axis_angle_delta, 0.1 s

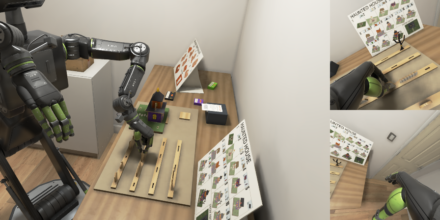R 534 -228 428, 0 0 -100, 100 0 0, 96, tips 15 -12 123, 21 106 124, 4 106 125, -13 107 122, -28 104 102. L 514 169 69, 8 -19 -98, -90 -43 1, 0, tips 15 -40 124, 16 -55 125, 7 -44 72, -10 -40 64, -21 -39 58. Base. Camera 1039 -524 806, -45 73 -52, 83 56 7

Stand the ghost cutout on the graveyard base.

right rotation: -0.18 -0.98 -0.01 0.1
left position: 0.0 0.0 0.9; gripper: 0.1; thumb: 0.0 -0.5 -0.1; index: 0.1 0.6 -0.1; middle: 0.0 0.0 -0.2; ring: 0.0 0.0 -0.2; little: 0.1 -0.1 -0.1
base: 0.0 0.0 0.0
